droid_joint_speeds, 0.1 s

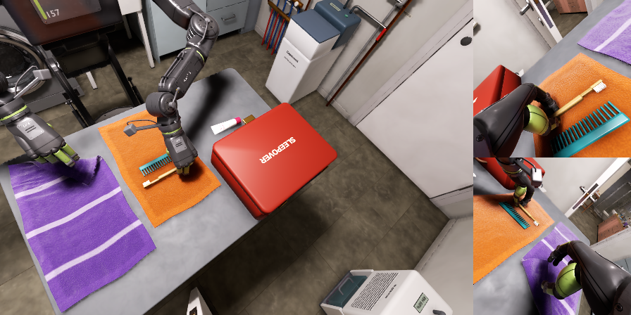R joints 72 67 -79 132 50 -69 59, 423 -216 99, 0 1 -100, 98 18 0, 40, tips 15 19 124, 24 75 125, 7 74 125, -10 40 66, -21 39 60. L joints 72 18 -85 78 40 -66 64, 601 27 21, 1 0 -100, -100 8 -1, 6, tips 16 -34 124, 23 -55 125, 8 -54 125, -10 -43 56, -22 -41 51. Torso joints 430. Base. Camera 890 -112 737, -26 39 -88, 62 77 16

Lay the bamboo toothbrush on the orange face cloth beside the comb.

[0.00, 0.00, 0.00, 0.00, 0.00, 0.00, 0.00, 0.58, 0.000, 0.000, 0.000, 0.000, 0.000, 0.000, 0.000, 0.000, 0.000, 0.000, 0.000, 0.000, 0.000, 0.000, 0.000, 0.01, 0.00, 0.01, 0.02, 0.01, -0.03, 0.00, 1.00, 0.000, 0.056, 0.010, 0.001, -0.026, 0.005, 0.009, -0.036, 0.010, 0.000, 0.000, 0.000, 0.000, 0.000, 0.000, 0.000, 0.000, 0.000, 0.00]
